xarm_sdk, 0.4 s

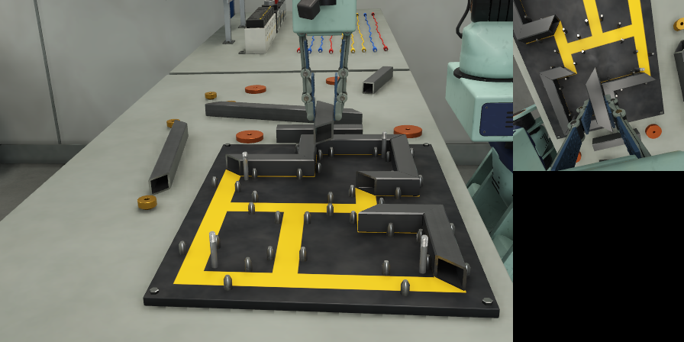R 344 204 976, 0 0 -100, 100 0 0, 29. Base. Camera 328 1170 1251, 13 -92 -37, -99 -12 -5
arm.set_servo_cartesian([344.4, 203.8, 976.2, 179.7, 0.1, 89.9])
arm.set_gripper_position(181)
base.move(0.0, 0.0, 0.0)

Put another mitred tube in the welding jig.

arm.set_servo_cartesian([298.0, 316.2, 973.7, 179.8, -0.3, 89.9])
arm.set_gripper_position(5)
base.move(0.0, -0.1, 0.0)
